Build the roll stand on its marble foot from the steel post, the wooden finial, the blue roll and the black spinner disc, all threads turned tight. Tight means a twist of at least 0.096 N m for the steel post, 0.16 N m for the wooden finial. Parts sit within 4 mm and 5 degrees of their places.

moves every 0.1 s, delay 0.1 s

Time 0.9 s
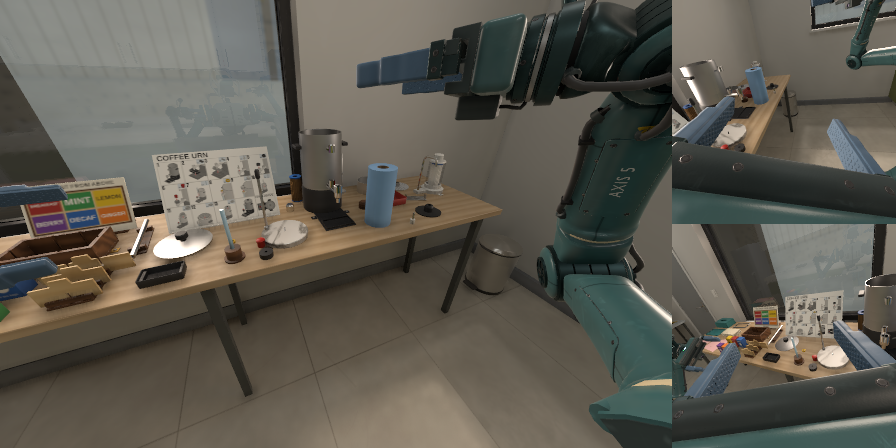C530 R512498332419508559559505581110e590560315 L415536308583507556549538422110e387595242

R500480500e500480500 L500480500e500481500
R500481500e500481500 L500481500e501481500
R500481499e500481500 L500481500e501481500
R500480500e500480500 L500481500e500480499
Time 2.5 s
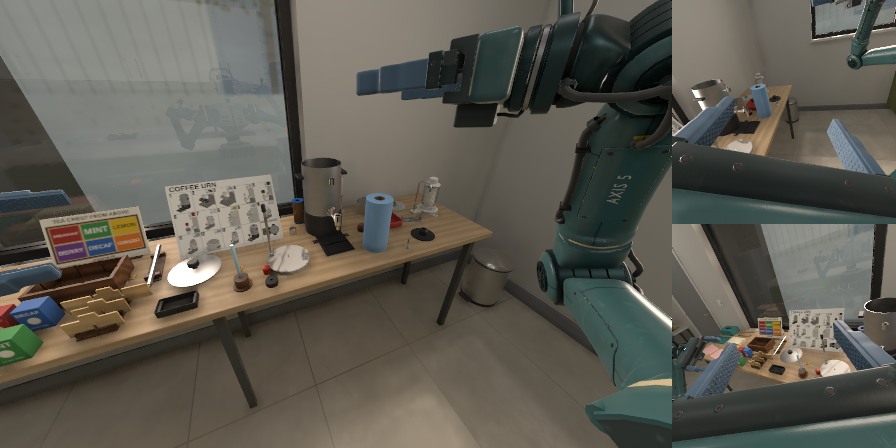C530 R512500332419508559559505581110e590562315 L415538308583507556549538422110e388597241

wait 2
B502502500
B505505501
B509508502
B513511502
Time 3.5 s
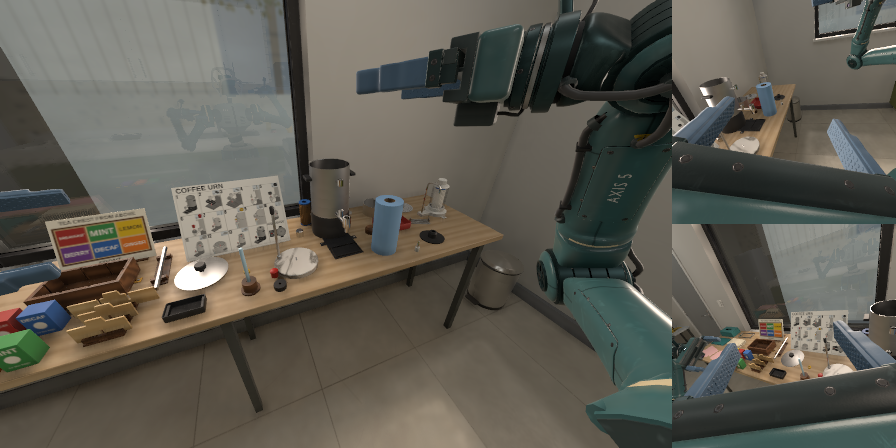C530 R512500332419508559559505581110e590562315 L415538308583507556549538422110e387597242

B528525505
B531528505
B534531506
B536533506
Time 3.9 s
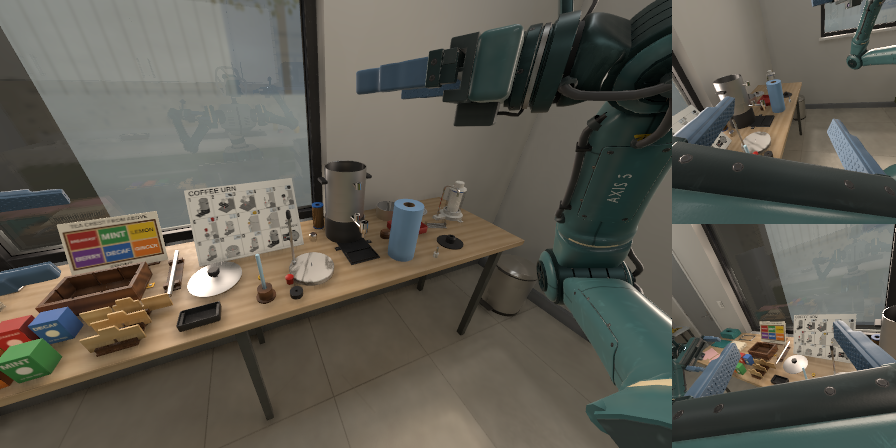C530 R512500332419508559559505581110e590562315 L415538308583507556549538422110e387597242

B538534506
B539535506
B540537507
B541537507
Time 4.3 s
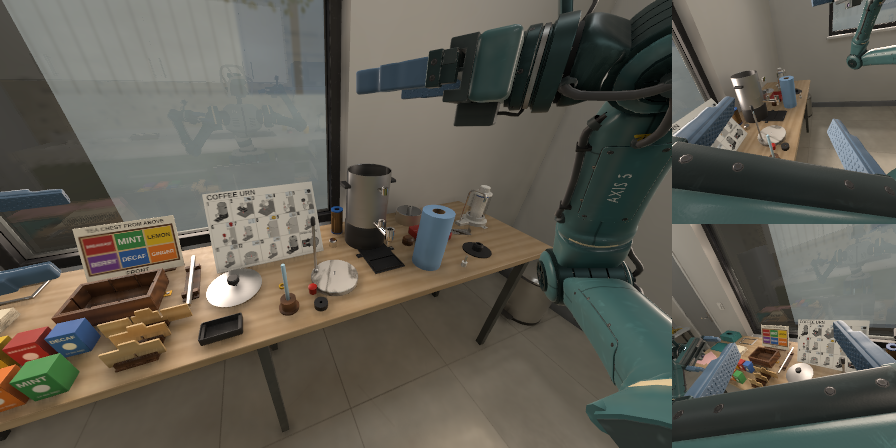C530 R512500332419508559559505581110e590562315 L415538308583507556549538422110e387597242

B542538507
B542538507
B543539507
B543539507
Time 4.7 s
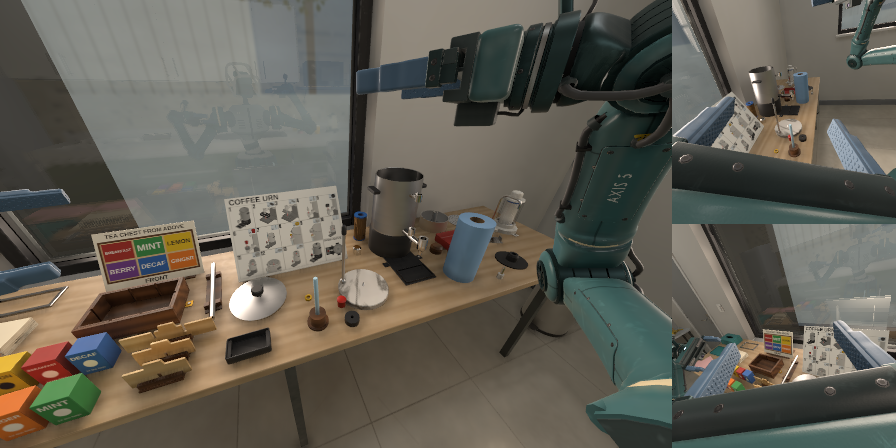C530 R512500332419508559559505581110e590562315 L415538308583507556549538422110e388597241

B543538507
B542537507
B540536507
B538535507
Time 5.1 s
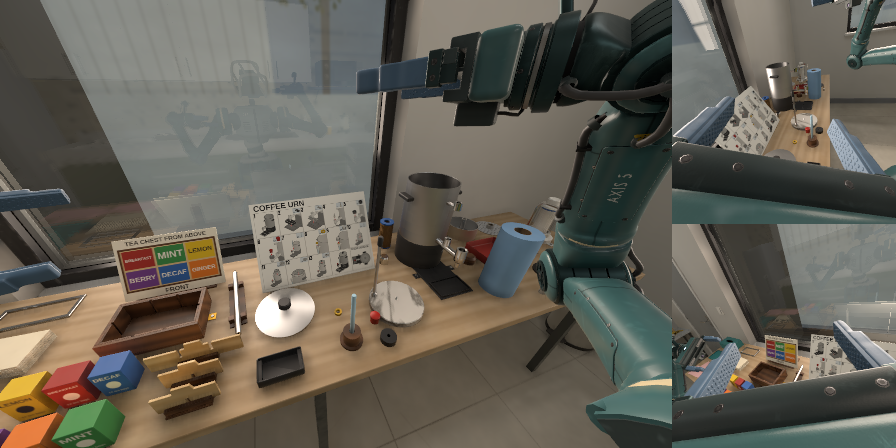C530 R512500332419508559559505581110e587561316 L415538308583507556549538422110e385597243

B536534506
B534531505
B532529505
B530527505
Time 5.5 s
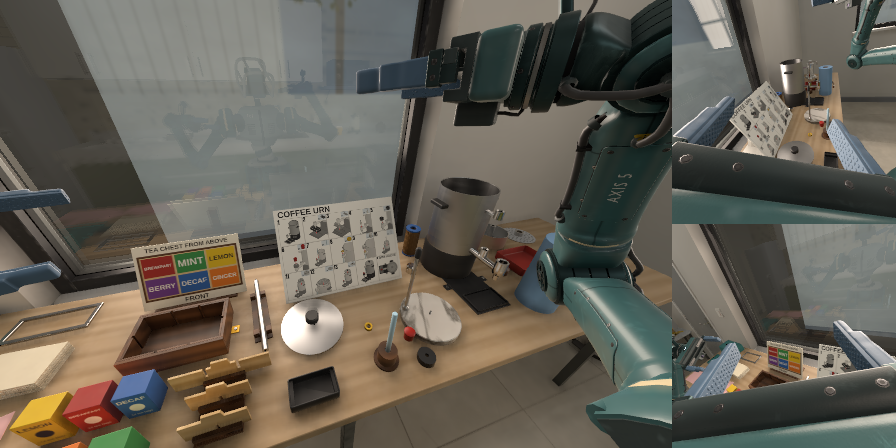C530 R512500332419508559559505581110e590561315 L415538308583507556549538422110e388597241

B527524505
B525522504
B522519504
B518516503
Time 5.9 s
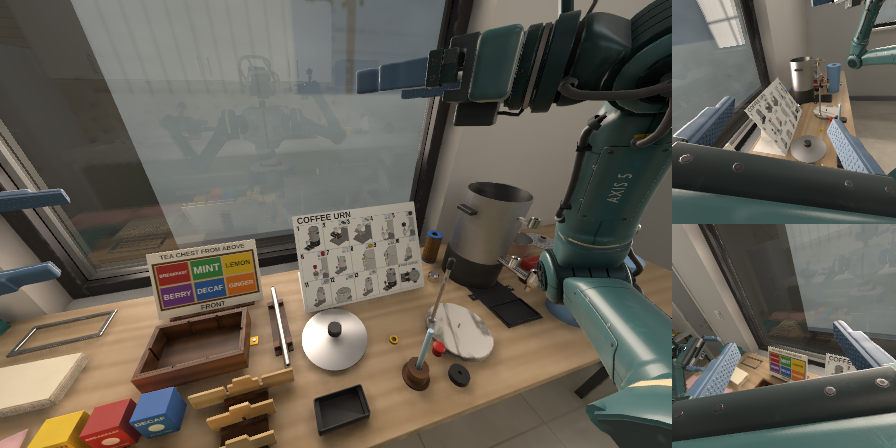C530 R512500332419508559559505581110e590561315 L415538308583507556549538422110e388597242

B514513502
B511510502
B507507501
B504503500
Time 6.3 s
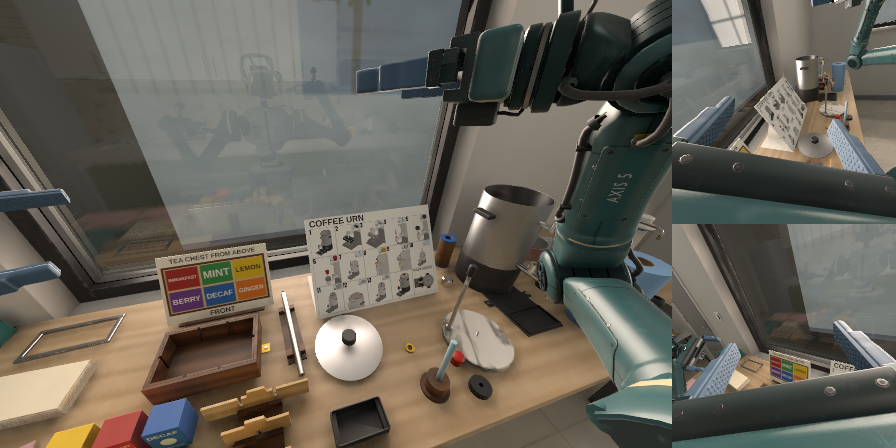C530 R512500332419508559559505581110e590561315 L415538308583507556549538422110e388597241

hold
hold
hold
hold
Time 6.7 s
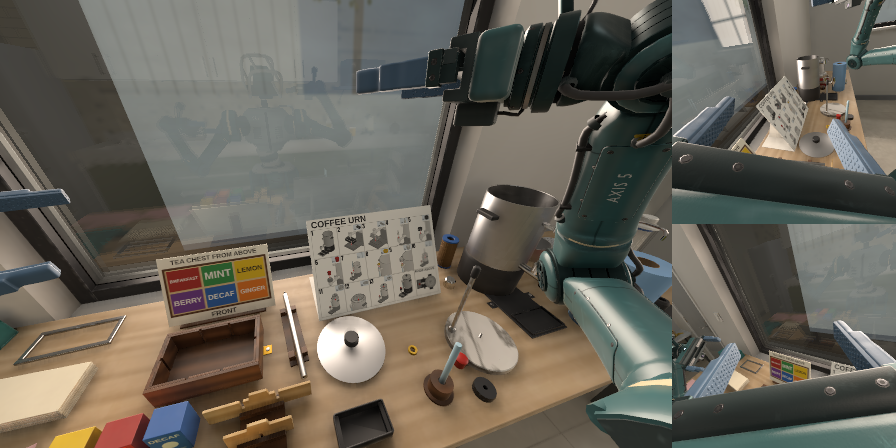C530 R512500332419508559559505581110e590561315 L415538308583507556549538422110e387597241

hold
hold
R497505501499500499460
R492511503497500498460
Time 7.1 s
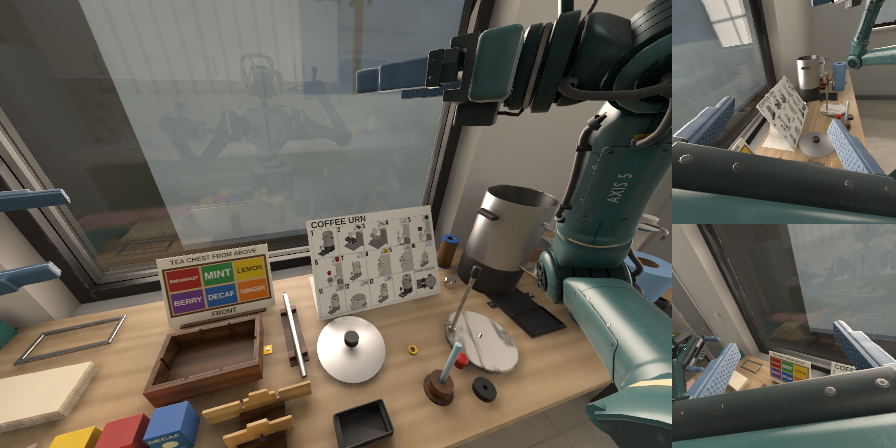C530 R512500332419508559559505581109e590561315 L415538308583507556549538422110e388597241

R485520506494501496460
R479528509491502493500
R472538511488502491500
R468546512486502490500
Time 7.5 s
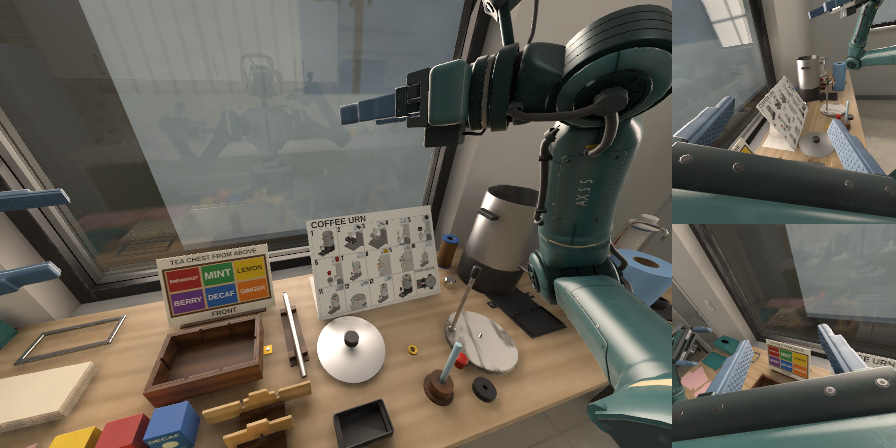C530 R503513336422524558561510578068e586562317 L415538308583507556549538422110e388597242

R467551512485503490500
R468552511485504489500
R470554509485504489500
R472555507485504489500
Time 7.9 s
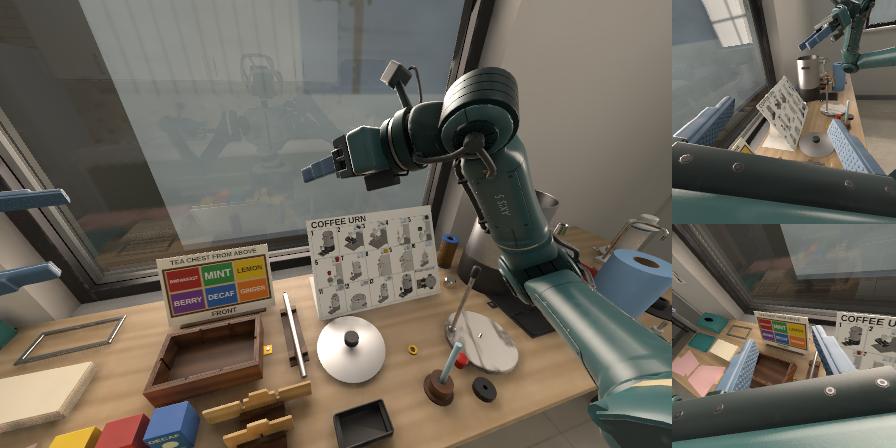C530 R490533340430546554567516573064e579564319 L415538308583507556549538422110e388597241

R474556506485505488500
R476557505486505488500
R479558503486506488500e475515501
R482560502486506488500
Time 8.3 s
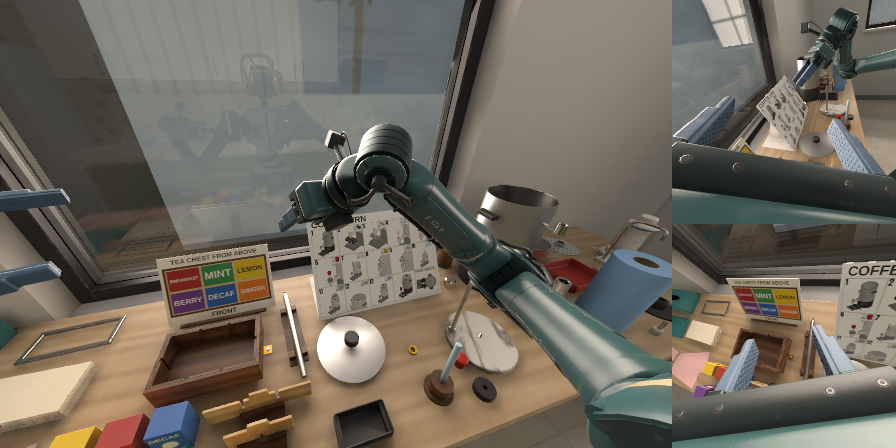C530 R479558343444569546575518564064e568568321 L415538308583507556549538422110e388597242

R485560500487506488500
R488560497488506488500
R491560495488507487500
R494560493488507487500
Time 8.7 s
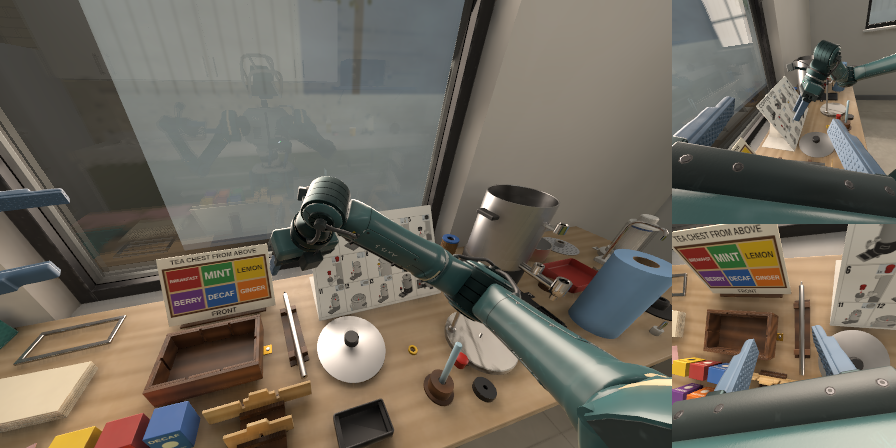C530 R472585342463586535584515553064e559575320 L415538308583507556549538422110e388597242

R498560491488507487500
R501556490489507488500
R502549490491506489500
R503540491493505491500e493504497
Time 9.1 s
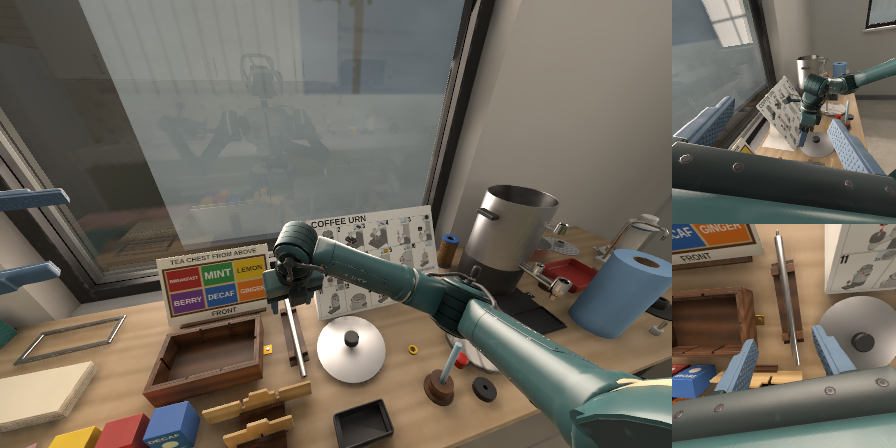C530 R471611338484596522591506541064e552582317 L415538308583507556549538422110e388597242

R503527494495504494500e497500500
R502515496497502496500
R501507497
hold
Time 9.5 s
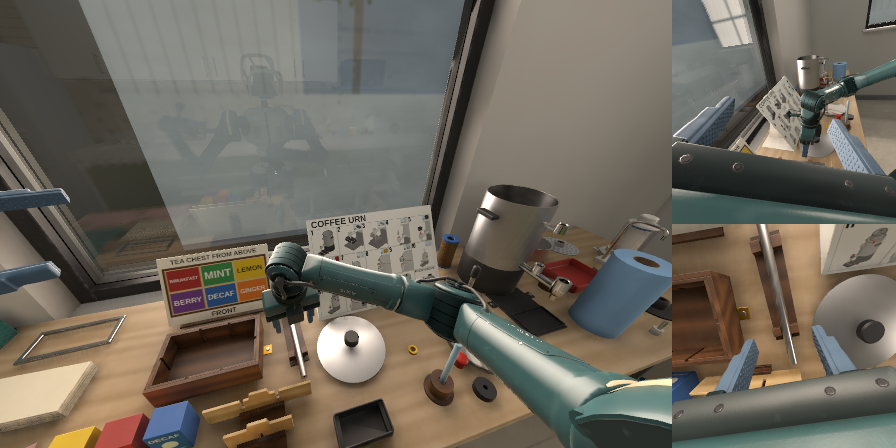C530 R472622336494599516593500537064e549583316 L415538308583507556549538422110e388597242

hold
R500500501
R499501501500500500480
R498504504
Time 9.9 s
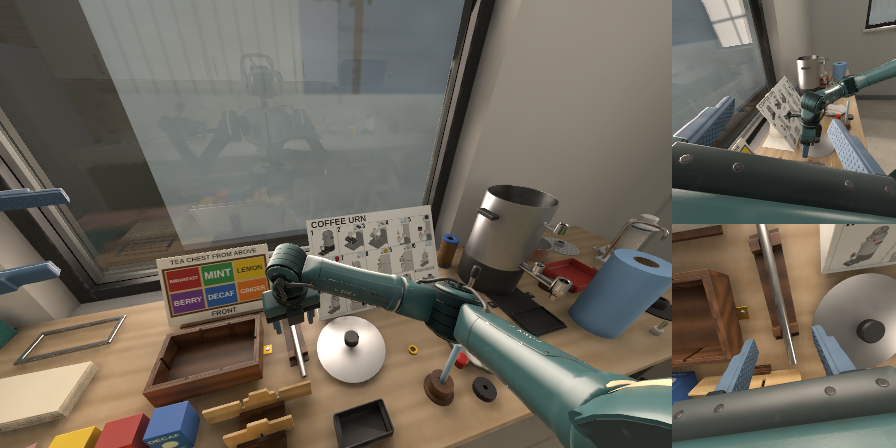C530 R473622336494599516593500537064e549584316 L415538308583507556549538422110e388597242

R497509508
R494516515
R491523520
R490527522
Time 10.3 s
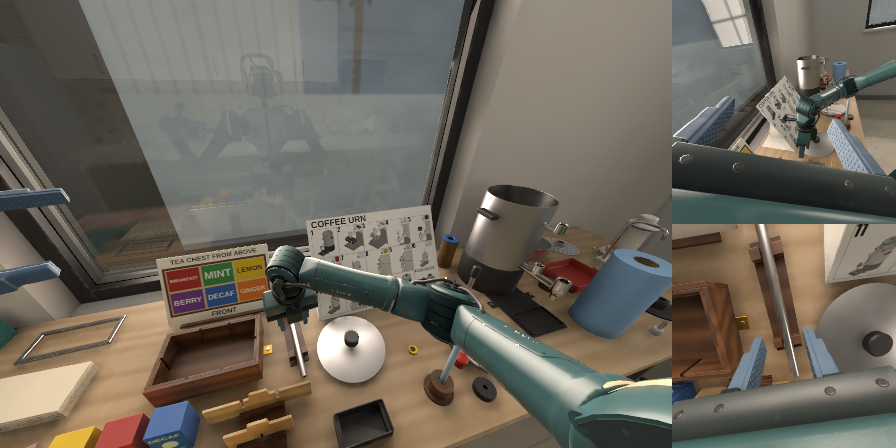C530 R470627341494599516593500537044e547584316 L415538308583507556549538422110e388597242

R491528522
R493526517501501501500
R495522511
R497519506
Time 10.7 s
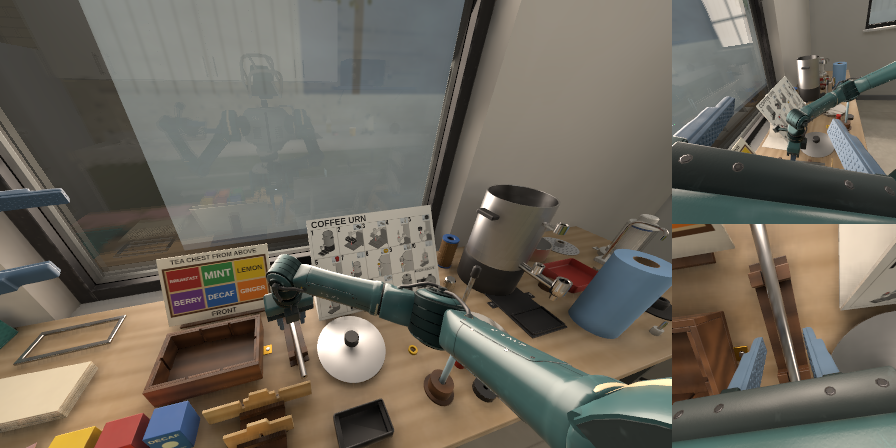C530 R467639349494599516593500536044e542585315 L415538308583507556549538422110e388597242

R499517503
R499512501
R500507500
R500503500
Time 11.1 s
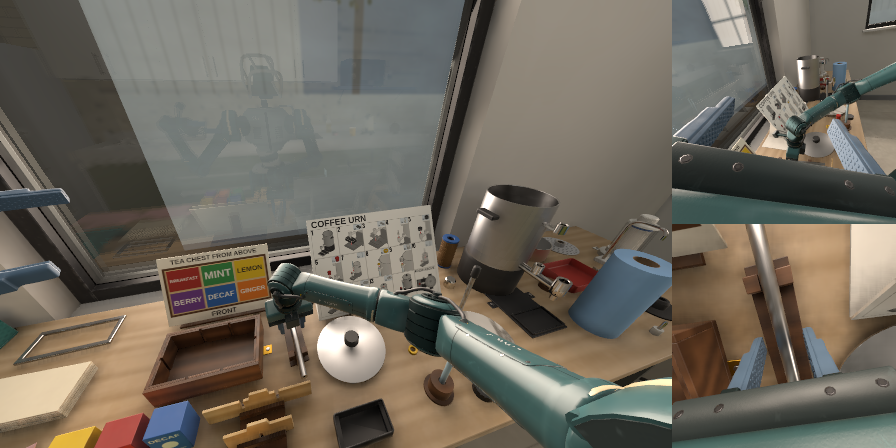C530 R466645350493598516593500536044e540587313 L415538308583507556549538422110e388597242

hold
hold
R500500500500500500460
R500500500500500500460
R500500500500500500460
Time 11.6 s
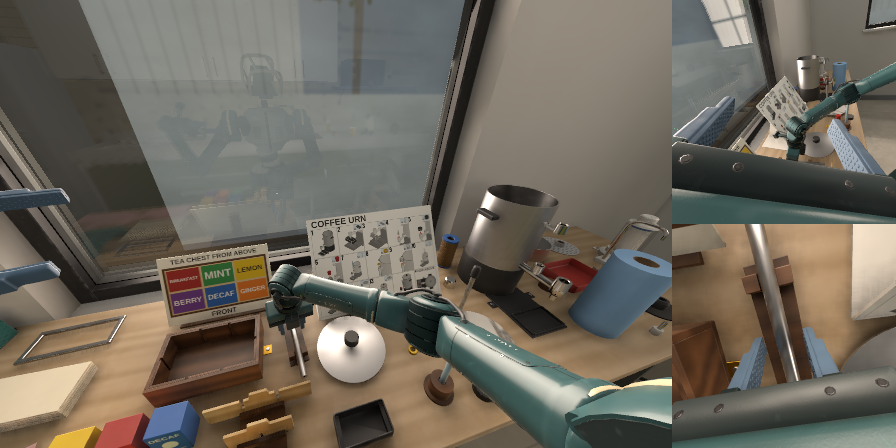C530 R466646350493598517593500536042e540587313 L415538308583507556549538422110e388597242

R500500500500500500467
hold
hold
hold
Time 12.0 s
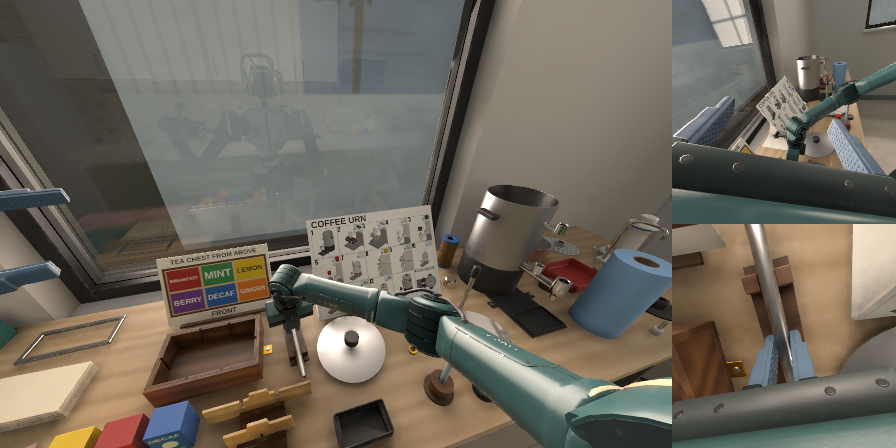C530 R466646350493598517593500536015e540587313 L415538308583507556549538422110e388597242

hold
R500496500
R500492500
R500485500
R501479499
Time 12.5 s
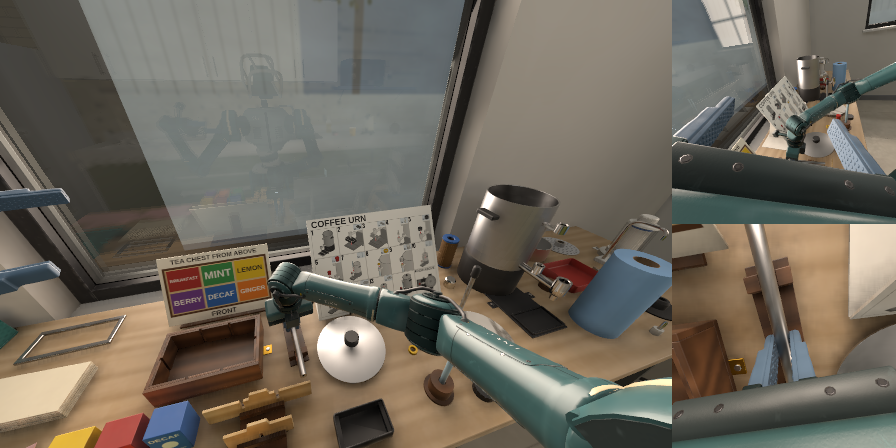C530 R466642350493598517593500536015e540586314 L415538308583507556549538422110e388597242

R504471495
R507464491
R512459486
R515458482
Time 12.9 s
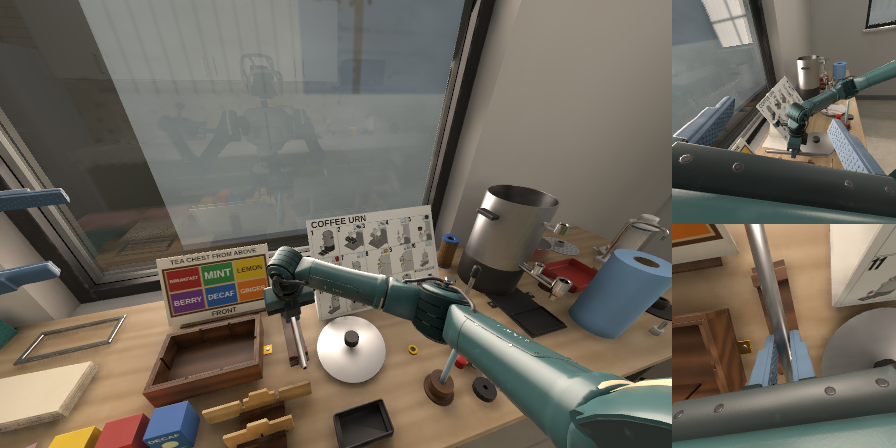C530 R469630347493598517593500536015e543583316 L415538308583507556549538422110e388597242

R519455478
R521454475e521481509
R522453473e524465514
R522454474e525451516
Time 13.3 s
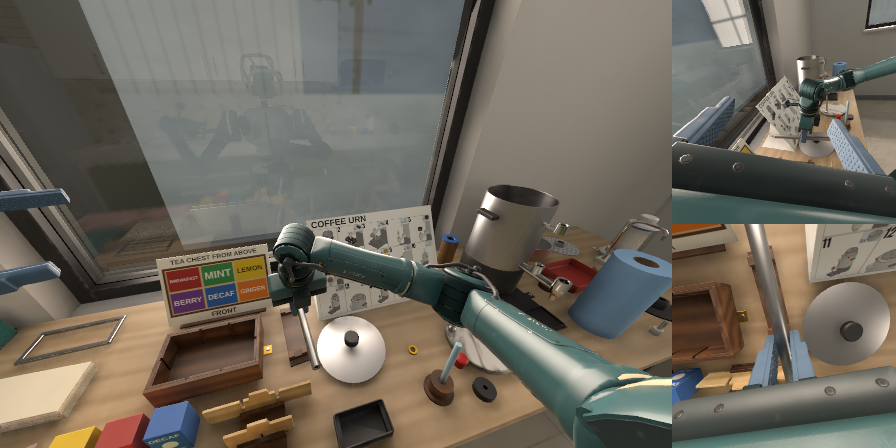C530 R477610337493598517593500536015e552578319 L415538308583507556549538422110e388597242

R522454474e525445513
R522454473499500500500e523442508
R522454473e522444503
R521456474e519450499 Le500499499
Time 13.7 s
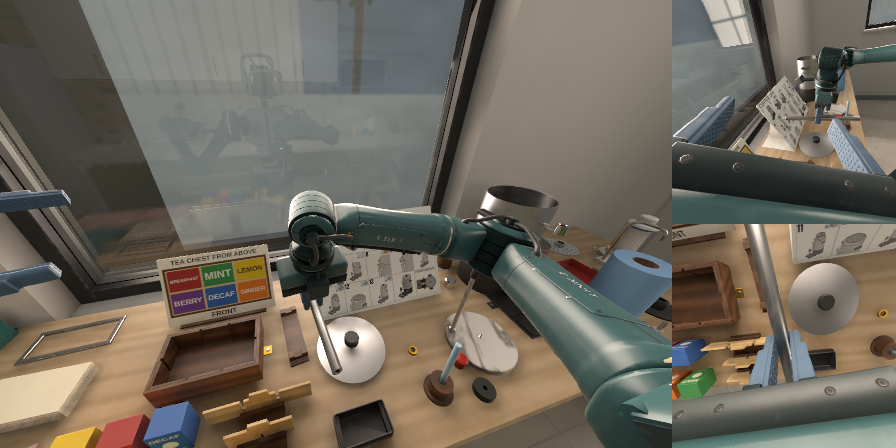C530 R487591326493598517593500536015e563556325 L415539308583507556549538422110e388597241

R517463478e514460496
R513472483e509475496
R509480489e507484497
R506487493e506486497
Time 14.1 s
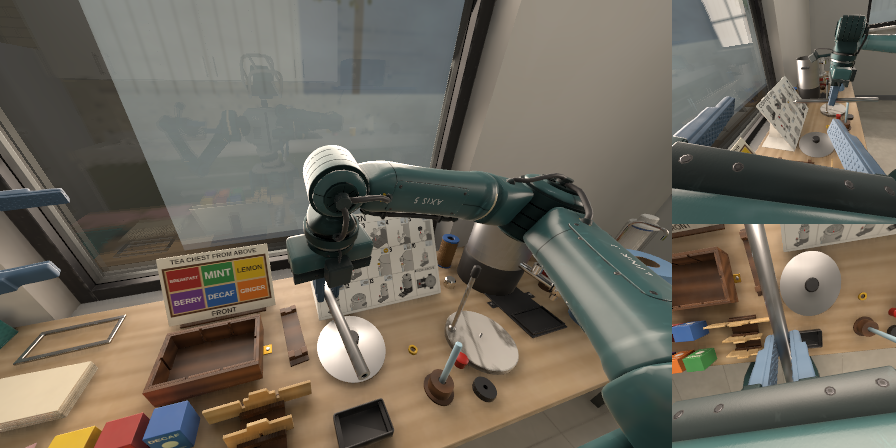C530 R494576317493598517593500536015e570538324 L415538308583507556549538422110e388597241

R503494497e503492498
Re501496499
hold
hold
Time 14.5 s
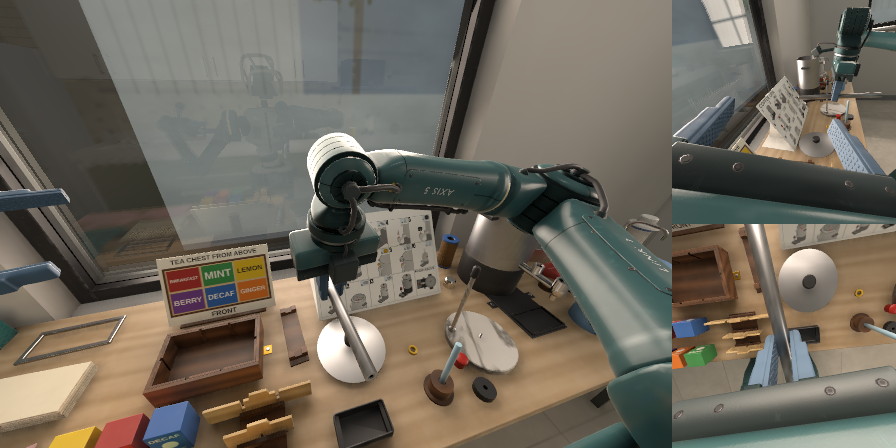C530 R495573316493598516593500536015e571534323 L415538308583507556549538422110e388597241

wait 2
B500498500
B500497499
B499496499
B499496498
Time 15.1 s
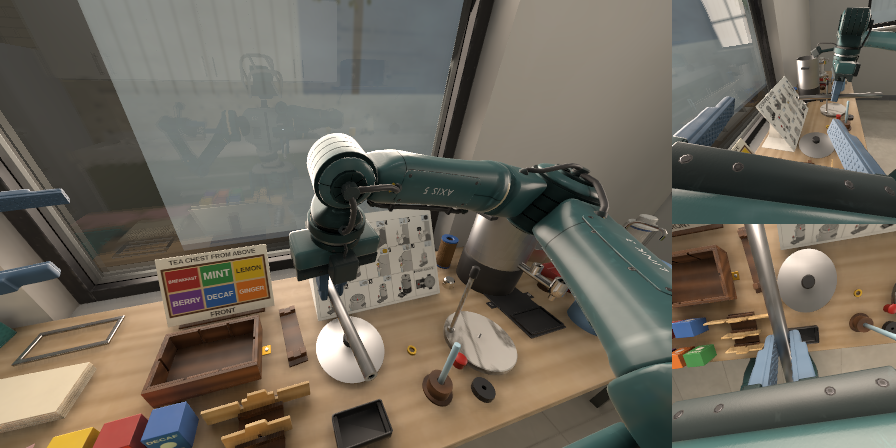C530 R495573316493598516593500536015e571534323 L415538308583507556549538422110e387597241

B499495498
B500493498
B500492498
B499492498
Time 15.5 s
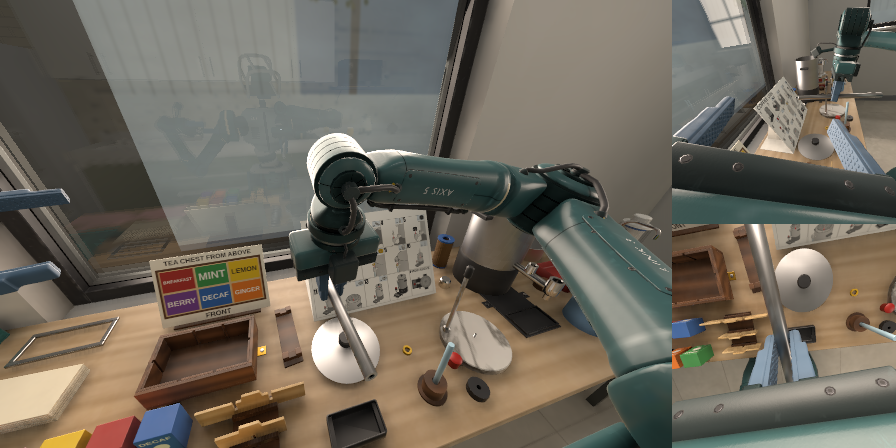C530 R495573316493598516593500536015e571534323 L415538308583507556549538422110e388597241

B499492498
B499491497
B499490497
B499490497
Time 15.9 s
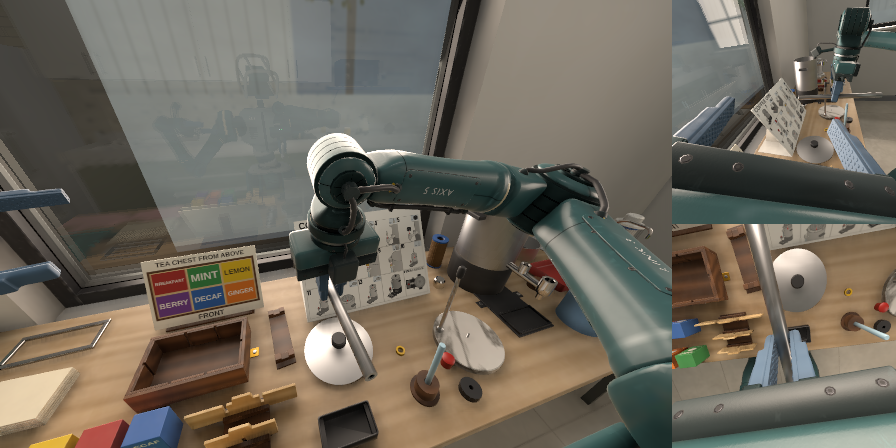C530 R495573316493598516593500536015e571534323 L415538308583507556549538422110e387597241

B499490497
B499490497
B499490497
B499489497
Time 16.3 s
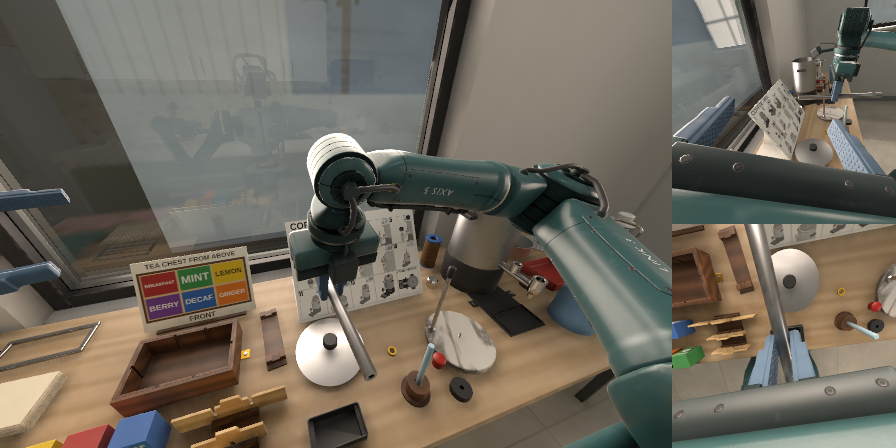C530 R495573316493598516593500536015e571534323 L415538308583507556549538422110e387597241

B499489497
B499490497
B499491497
B499491497
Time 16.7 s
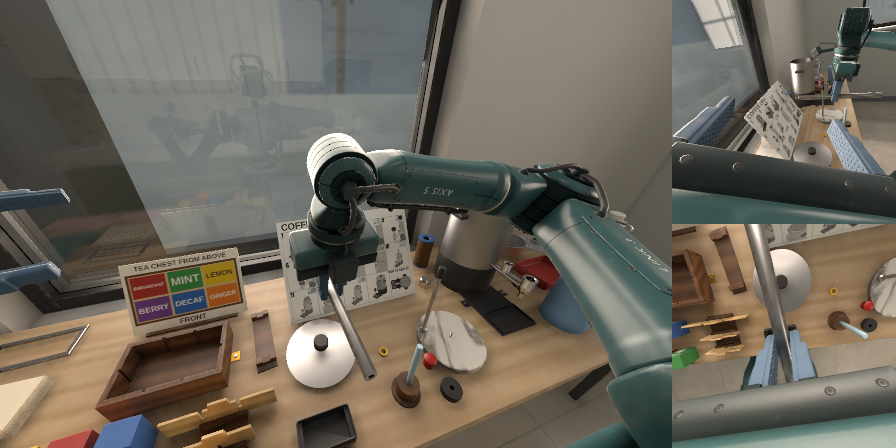C530 R495573316493598516593500536015e571534323 L415538308583507556549538422110e387597241

B499492497
B499493498
B499493498
B499494498
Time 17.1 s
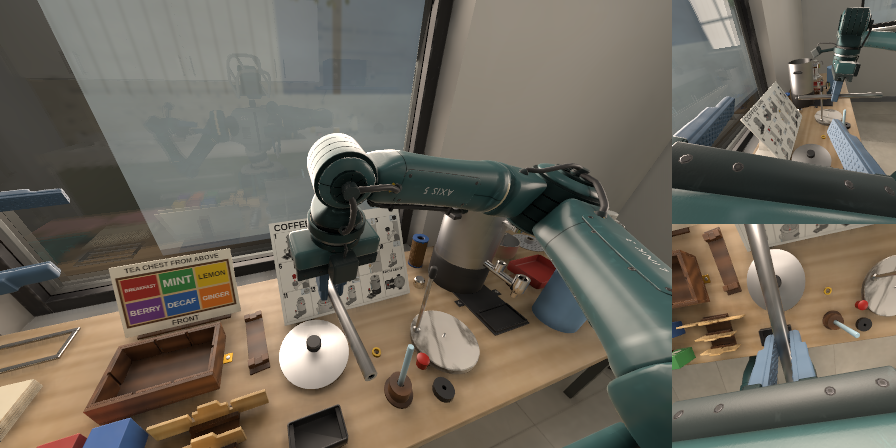C530 R495573316493598516593500536015e571534323 L415538308583507556549538422110e387597241

B499495498
B500495499
hold
B500498499
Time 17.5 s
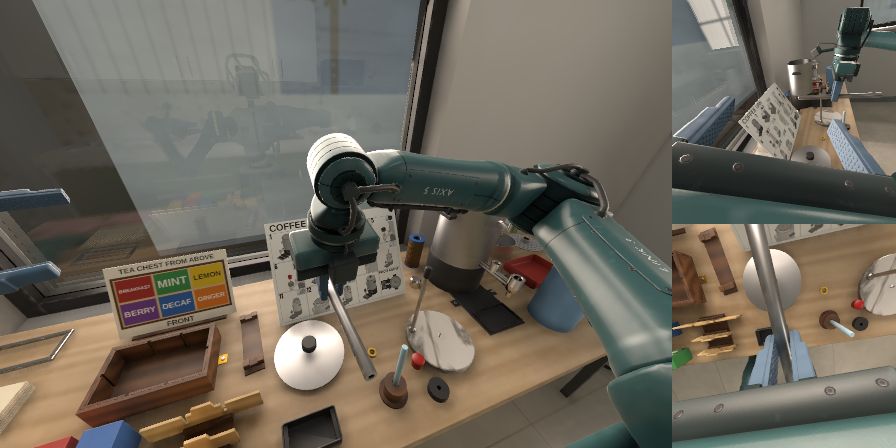C530 R495573316493598516593500536015e571534323 L415538308583507556549538422110e387597241

hold
hold
hold
hold
hold
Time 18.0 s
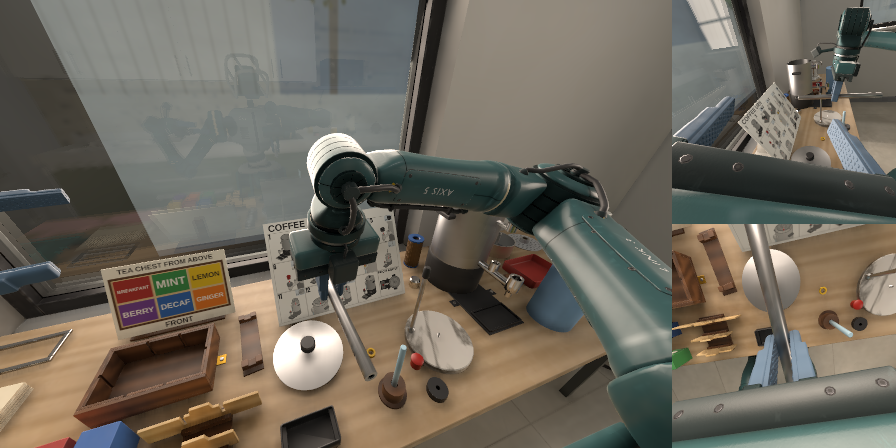C530 R495573316493598516593500536015e571534323 L415538308583507556549538422110e388597241

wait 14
B499498499
B496493498
B491486496
B486479494
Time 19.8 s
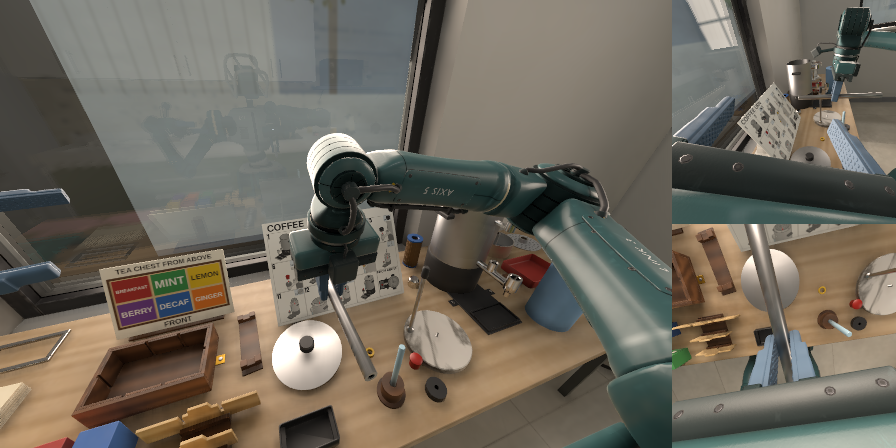C530 R495573316494598516593500536015e572534323 L415538308583507556549537422110e388597241

B483474492
B481470491
B480468490
B480468490
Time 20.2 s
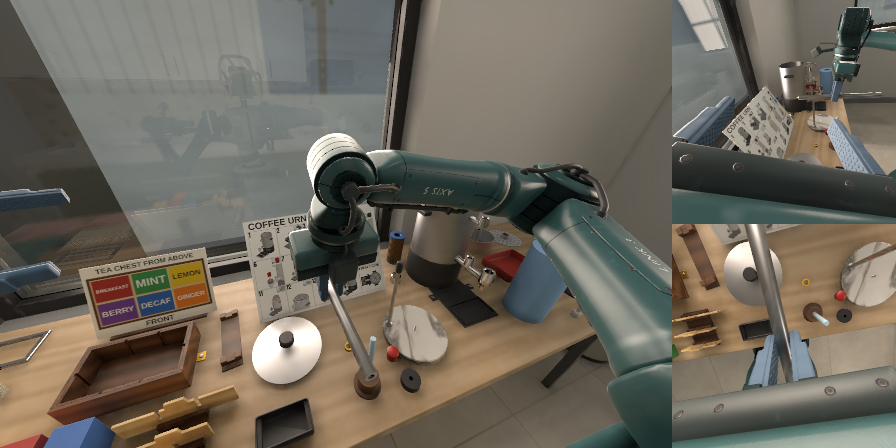C530 R495573316493598516593500536015e571534323 L415538308583507556549538422110e388597241

B481471491
B484475492
B487480493
B491486495
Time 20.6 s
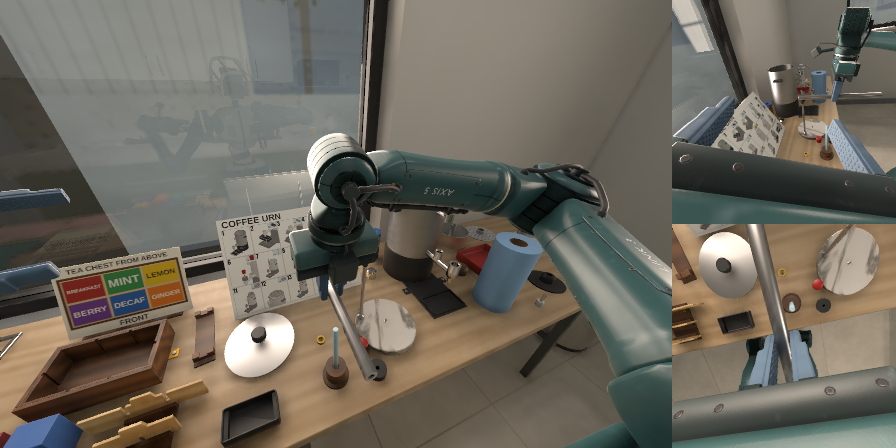C530 R495573316493598516593500536015e573534322 L415538308583507556549538422110e389597241

B496493498
B500497500
B501496499
B501492498
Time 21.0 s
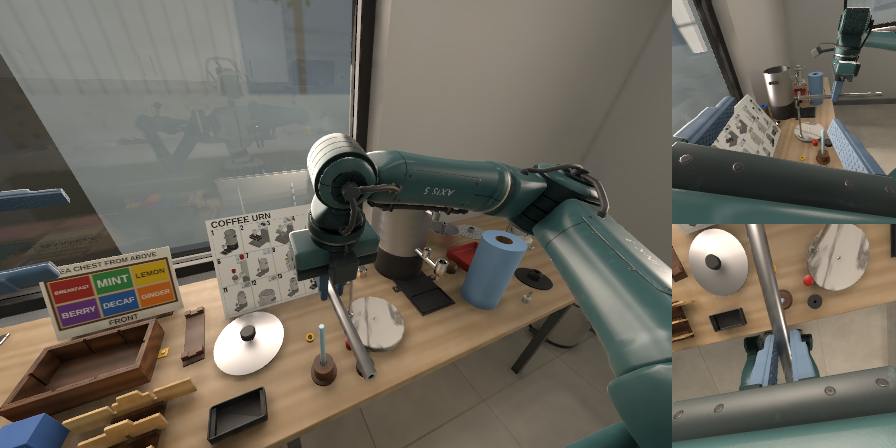C530 R495573316493598516593500536015e571534323 L415538308583507556549538422110e388597241

B501487496
B502483495
B502479494
B502475493
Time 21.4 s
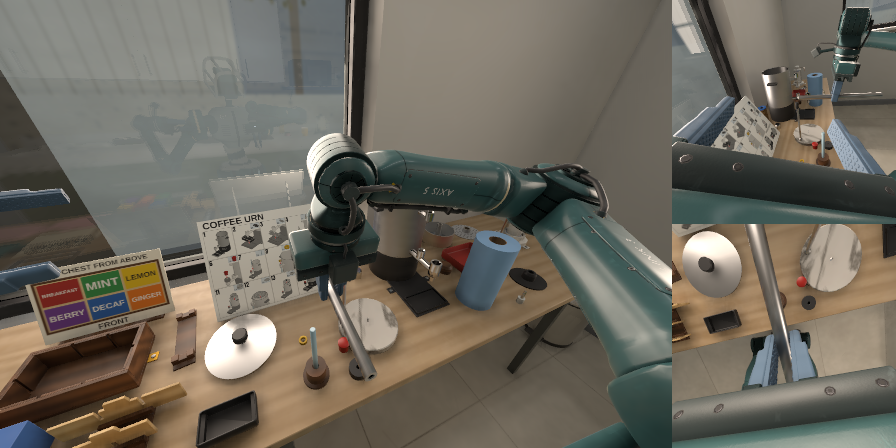C530 R495573316494598516593500536015e573534323 L415538308583507556549538422110e389597242

B502472492
B503470492
B503468492
B503466491
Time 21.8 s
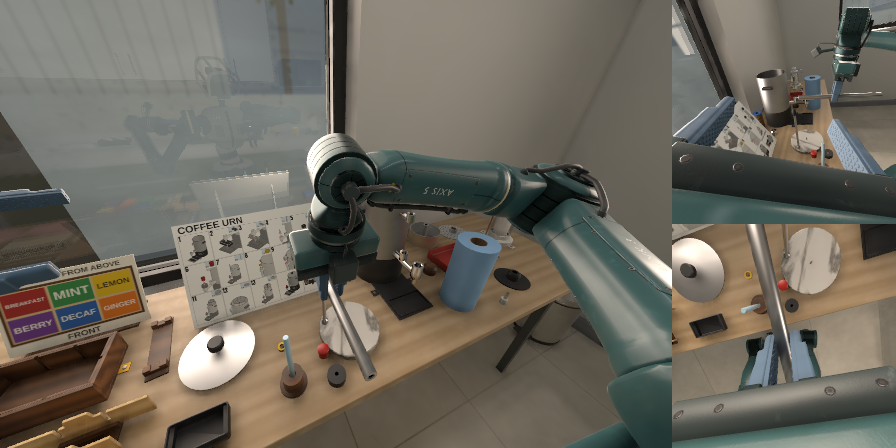C530 R495573316493598516593500536015e573534323 L415538308583507556549538422110e389597242

B503464490
B504464489
B504463489
B504463490
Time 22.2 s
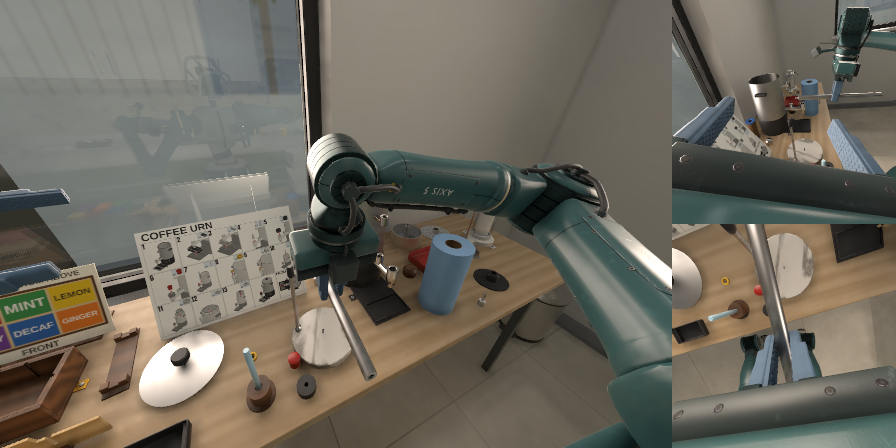C530 R495573316493598516593500536015e574534323 L415538308583507556549538422110e390597243

B503463490
B503464490
B503465490
B503467491
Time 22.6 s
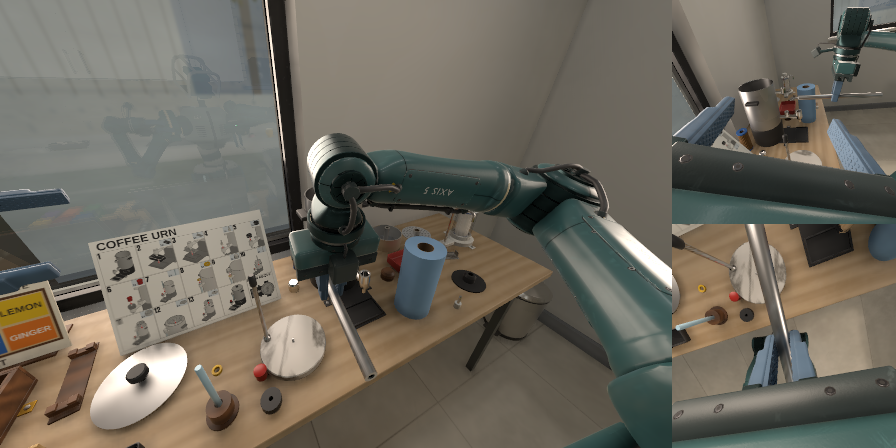C530 R495573316493598516593500536015e573534323 L415538308583507556549538422110e389597242

B503469491
B503472492
B503475493
B502477494
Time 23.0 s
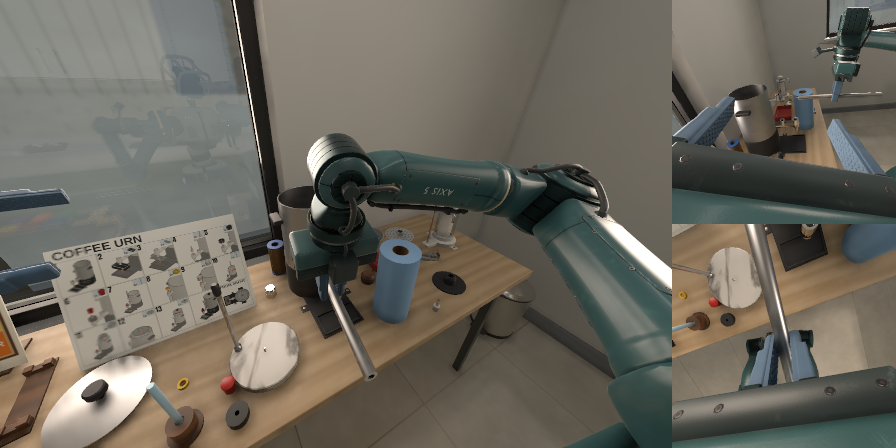C530 R495573316493598516593500536015e571534323 L415538308583507556549538422110e387597241

B502481494
B501485495
B501489497
B501493498
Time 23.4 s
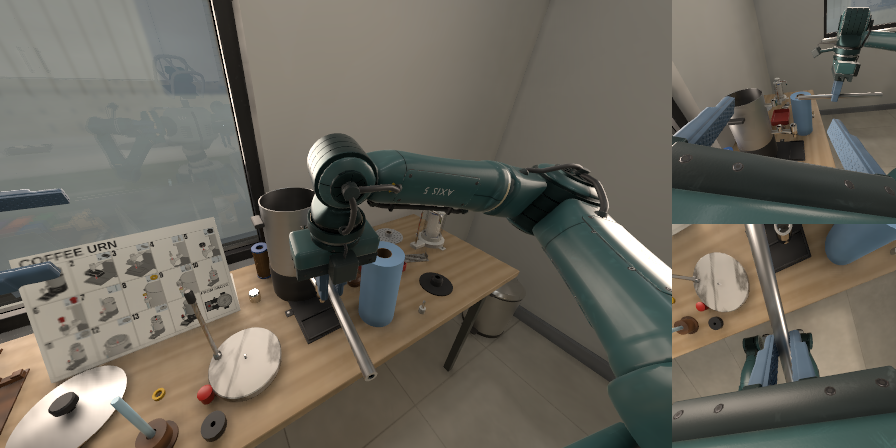C530 R495573316493598516593500536015e571534323 L415538308583507556549538422110e387597241

hold
hold
hold
hold
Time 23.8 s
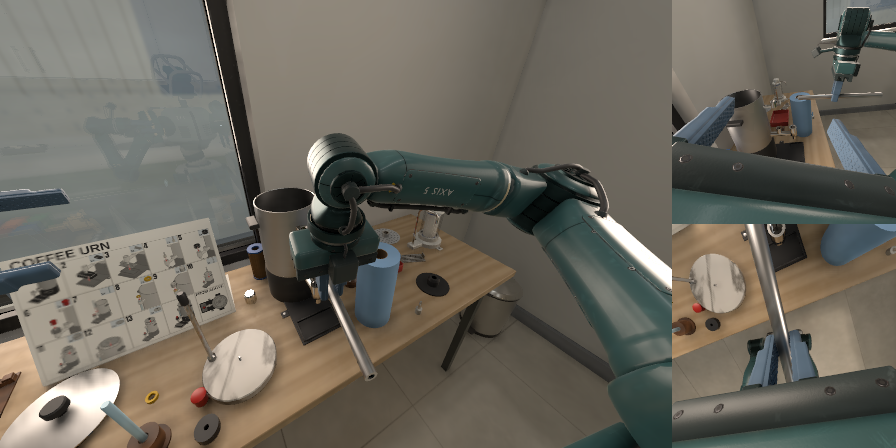C530 R495573316493598516593500536015e571534323 L415538308583507556549538422110e388597241

hold
hold
hold
R497501500500498502500 L500501501497500500460
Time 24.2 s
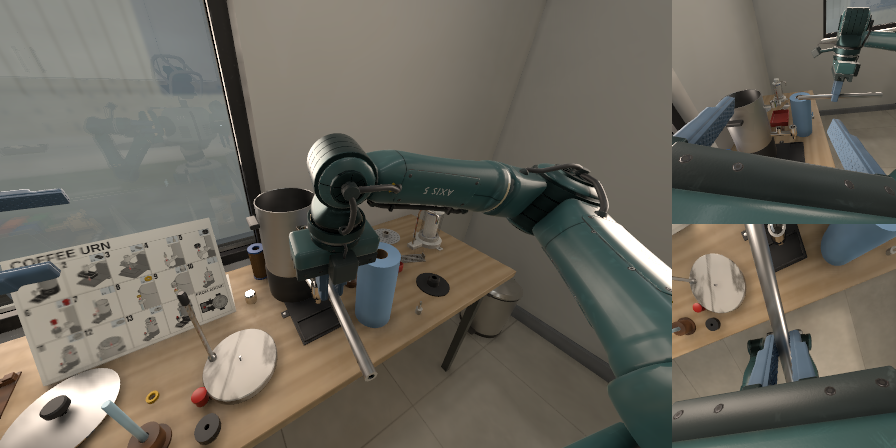C530 R495573316493598516593500536015e571534323 L415538308583507556549538422110e388597241

R494503501500496504500 L501502502493499500460
R489506502499493508500 L501503503487497500460
R483508503499489512500 L501504505480496500460
R477511504500485515500 L502506507474494500460
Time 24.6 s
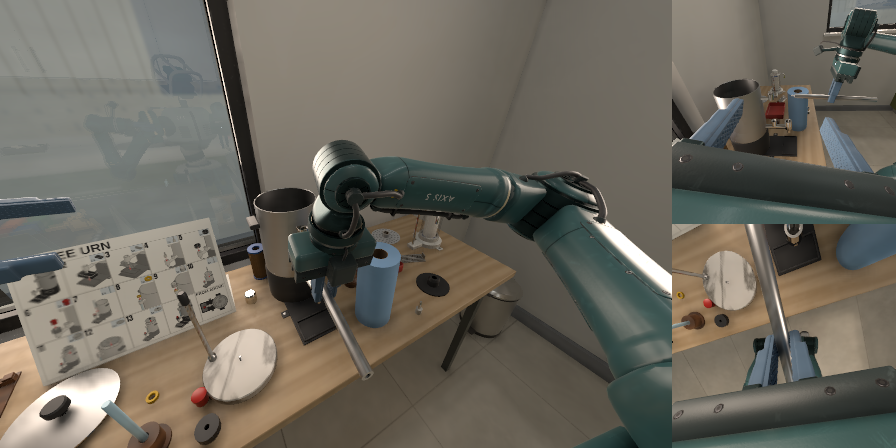C530 R491575317483598514589509544015e573537323 L416539309581516556552525418087e385594241

R473513505501483518500 L502508508469492500460
R471514505502482520500 L502509507467490500467
R471514505503482521500 L502508507467488500500e485468507
R471514504505483522500 L501508508467486501500e489469511
